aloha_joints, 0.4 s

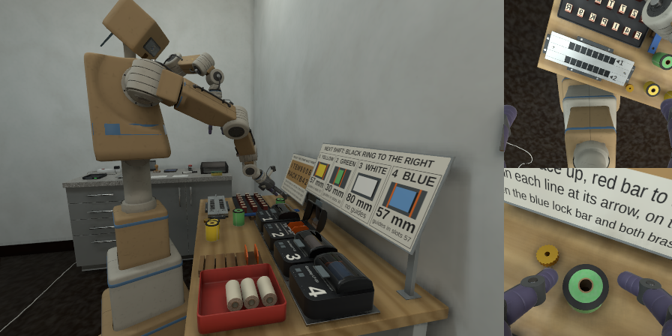R joints 73 3 -126 52 -23 -34 -127, 612 -149 50, 74 -3 -67, -4 -100 0, 54, tips 0 -35 146, 0 35 146. L joints 132 -13 -108 79 -70 45 -87, 347 -4 363, 0 0 -100, 0 -100 0, 126, tips 0 75 146, 0 -74 147. Torso joints 607. Base. Camera -91 -974 367, 54 83 -16, 84 -55 -1
[2.303, -0.223, -1.889, 1.382, -1.217, 0.783, -1.510, 1.00, 0.000, 0.075, 0.146, 0.000, -0.074, 0.147, 1.270, 0.047, -2.202, 0.915, -0.407, -0.598, -2.217, 0.42, 0.000, -0.035, 0.146, 0.000, 0.035, 0.146, 0.607, 0.000, 0.000, 0.000]

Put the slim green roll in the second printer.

[2.301, -0.222, -1.889, 1.384, -1.216, 0.780, -1.508, 1.00, 0.000, 0.075, 0.146, 0.000, -0.074, 0.147, 1.175, 0.018, -2.183, 0.796, -0.332, -0.586, -2.301, 0.35, 0.000, -0.031, 0.146, 0.000, 0.032, 0.146, 0.608, 0.000, 0.000, 0.000]
